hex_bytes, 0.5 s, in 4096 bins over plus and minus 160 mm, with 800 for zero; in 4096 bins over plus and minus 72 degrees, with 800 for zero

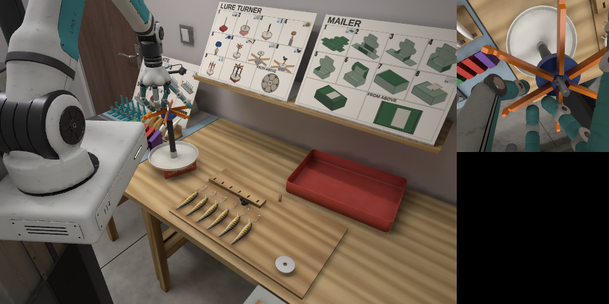R -253 488 1019, -1 100 -5, -48 -5 -88, 23, tips 0 -20 147, 110 -36 131, 12 15 147, -12 16 147, -110 -36 132. Base. Camera 1561, 0 56 83, 100 1 0

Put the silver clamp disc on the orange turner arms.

8038056E8800800800C768007A480180080080082E8517FD7CB84C803800800800800800800
